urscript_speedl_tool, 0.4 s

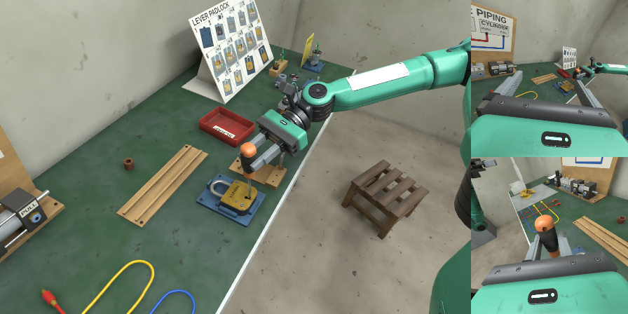R 65 486 490, -72 36 -59, -61 7 79, 32. L -84 359 66, -22 7 97, 96 -15 23, 110. Base. Camera 675, 5 70 71, 100 -7 0

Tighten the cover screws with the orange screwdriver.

speedl(in_tool([0.000, -0.003, 0.003, -0.43, 0.04, 0.15]), a=5) # right
rq_move(255) # right
speedl(in_tool([0.000, 0.000, 0.000, 0.00, 0.00, 0.00]), a=5) # left
rq_move(0) # left
set_base([0.000, 0.000, 0.000])
